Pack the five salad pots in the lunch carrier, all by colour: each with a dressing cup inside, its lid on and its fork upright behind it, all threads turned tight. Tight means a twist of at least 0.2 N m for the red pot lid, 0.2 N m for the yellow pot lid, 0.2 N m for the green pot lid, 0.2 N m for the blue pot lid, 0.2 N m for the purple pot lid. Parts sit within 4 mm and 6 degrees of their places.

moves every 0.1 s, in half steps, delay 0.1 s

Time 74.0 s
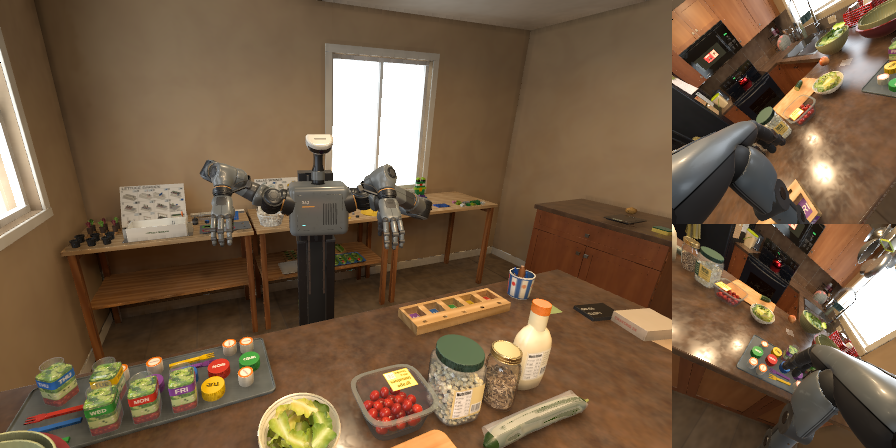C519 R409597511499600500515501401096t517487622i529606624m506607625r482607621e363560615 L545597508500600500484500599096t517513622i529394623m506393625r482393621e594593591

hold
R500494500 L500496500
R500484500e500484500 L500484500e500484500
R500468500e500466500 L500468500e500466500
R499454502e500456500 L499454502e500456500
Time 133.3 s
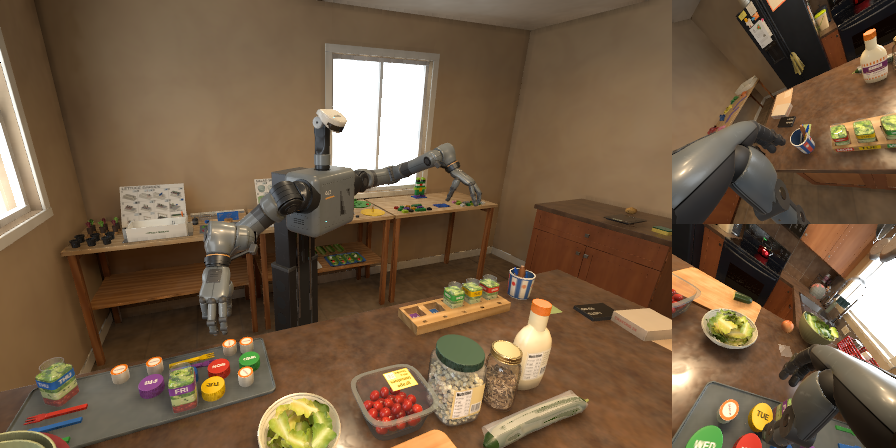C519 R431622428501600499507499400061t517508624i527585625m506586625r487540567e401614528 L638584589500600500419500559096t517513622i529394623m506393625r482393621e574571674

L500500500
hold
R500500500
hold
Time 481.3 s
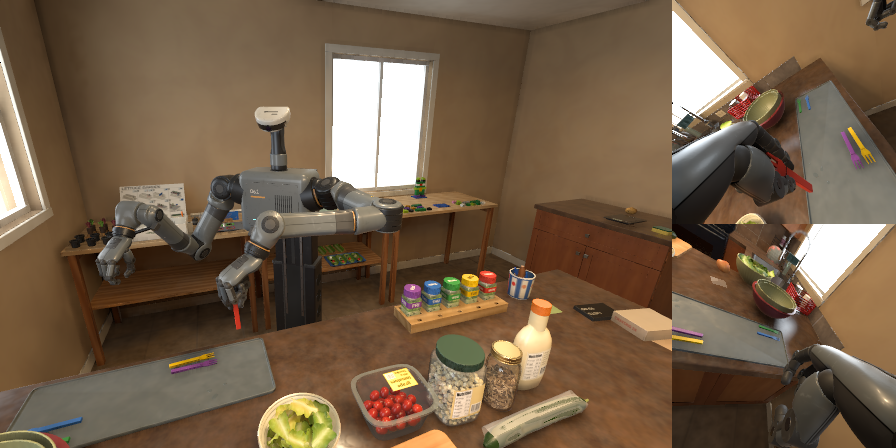C519 R331623482500600499478500403016t518524608i526568609m506544575r487540567e356632568 L435614431501600500576500565000t516465624i524443625m506455564r486457556e540569483

B500500417
B500500420
B500500423
B500500428
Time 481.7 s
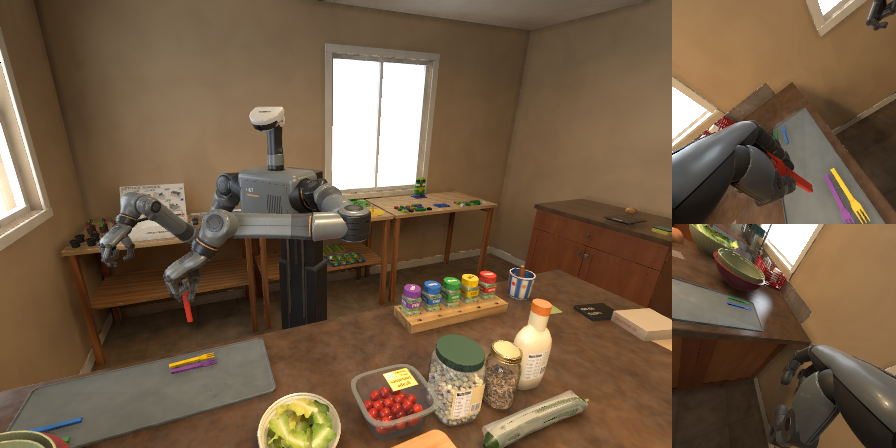C519 R311623513500600499455500411016t518524608i526568609m506544575r487540567e357632591 L400614439501600499589500545000t516465624i524443625m506455564r486457556e514569464

B500500434
R503498499 Lt506484495m500500499 B500500440
B500500446
B500500454
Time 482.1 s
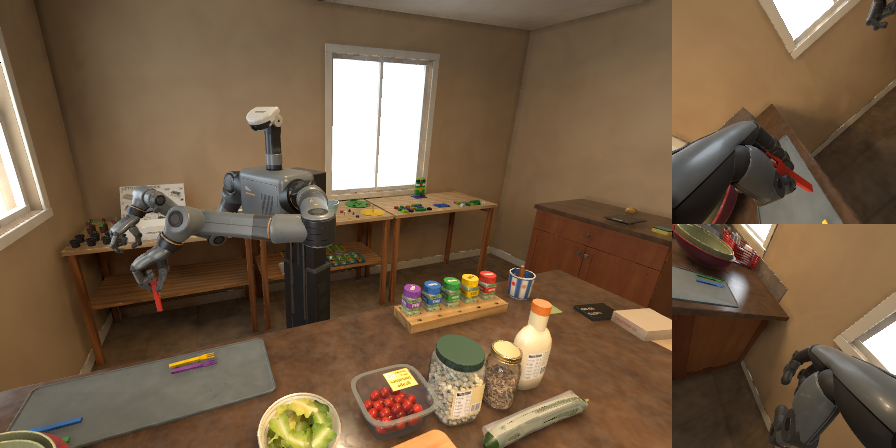C519 R301623544500600499437499422016t518524608i526568609m506544575r487540567e363632613 L372614452500600499597500525000t517465624i524443625m506455563r486457556e486569452

R501500498 L503500499 B500500462
B500500471
B500500479
B500500489
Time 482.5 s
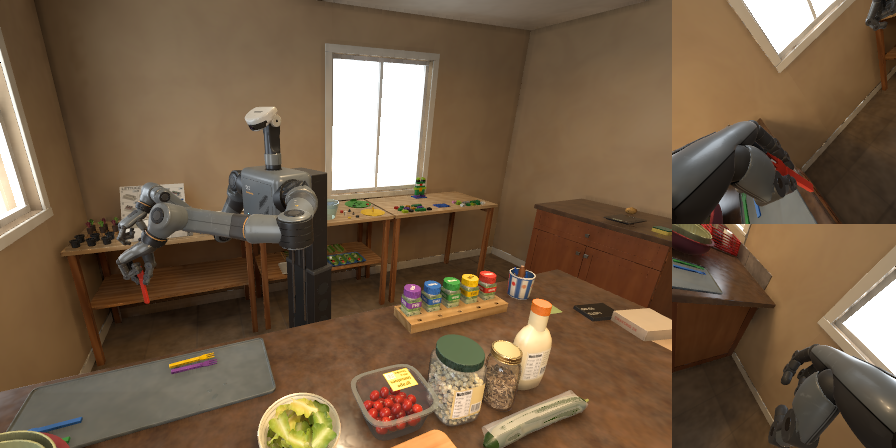C519 R299623557500600499430499428016t518524608i526568609m506544575r487540567e366632619 L361614460500600499599500516000t518465624i524443625m506455563r486457556e476569449

R502498496 L503500497 B498500499
B490500511
B477499527
L508496501 B463499543
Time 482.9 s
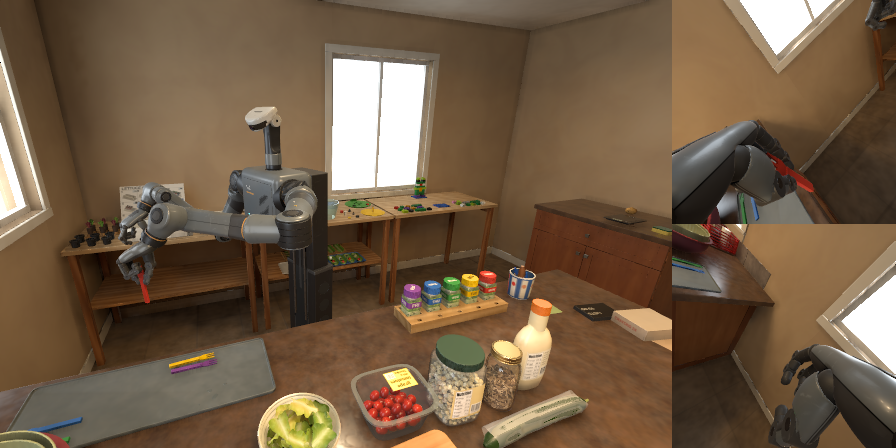C519 R300624557500600500431500428016t518524608i526568609m506544575r487540567e367632621 L363614460501600500599499517000t518465624i524443625m506455563r486457556e475569450

R513492505 L515492506499498502500 B452498554
R513492505 L515492506 B444497561
R506496502500498500500 B439496568
Lt503484494 B437496569
